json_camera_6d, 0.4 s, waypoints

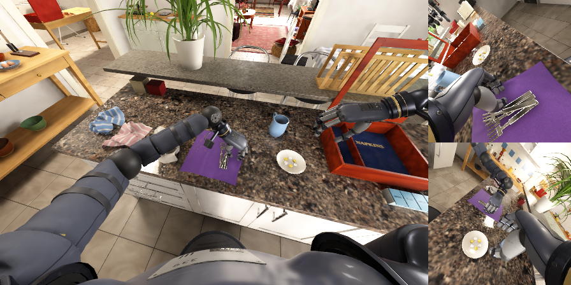R 371 -22 465, -19 57 80, -94 -33 1, 55, tips 15 11 124, 21 82 125, 4 82 125, -13 82 122, -28 84 109. L 93 61 626, 3 62 78, -96 -19 18, 16, tips 15 -29 124, 21 -60 126, 4 -61 125, -12 -61 122, -28 -63 109. Base. Head -6 52. Camera 544, 0 -62 -78
{"right": {"position": [0.371, -0.022, 0.465], "rotation": [-0.268, 0.756, -0.598, -0.944, -0.331, 0.005], "gripper": 0.055, "thumb": [0.015, 0.011, 0.124], "index": [0.021, 0.082, 0.125], "middle": [0.004, 0.082, 0.125], "ring": [-0.013, 0.082, 0.122], "little": [-0.028, 0.084, 0.109]}, "left": {"position": [0.093, 0.061, 0.626], "rotation": [-0.262, 0.759, -0.596, -0.965, -0.188, 0.185], "gripper": 0.016, "thumb": [0.015, -0.029, 0.124], "index": [0.021, -0.060, 0.126], "middle": [0.004, -0.061, 0.125], "ring": [-0.012, -0.061, 0.122], "little": [-0.028, -0.063, 0.109]}, "base": [0.000, 0.000, 0.000], "head": [-0.099, 0.902]}

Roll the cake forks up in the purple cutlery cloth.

{"right": {"position": [0.372, -0.022, 0.465], "rotation": [-0.268, 0.755, -0.598, -0.944, -0.331, 0.005], "gripper": 0.055, "thumb": [0.015, 0.011, 0.124], "index": [0.021, 0.082, 0.125], "middle": [0.004, 0.082, 0.125], "ring": [-0.013, 0.082, 0.122], "little": [-0.028, 0.084, 0.109]}, "left": {"position": [0.089, 0.061, 0.628], "rotation": [-0.263, 0.758, -0.597, -0.964, -0.186, 0.188], "gripper": 0.002, "thumb": [0.015, -0.036, 0.124], "index": [0.021, -0.051, 0.126], "middle": [0.004, -0.053, 0.125], "ring": [-0.012, -0.053, 0.122], "little": [-0.028, -0.055, 0.109]}, "base": [0.000, 0.000, 0.000], "head": [-0.099, 0.902]}
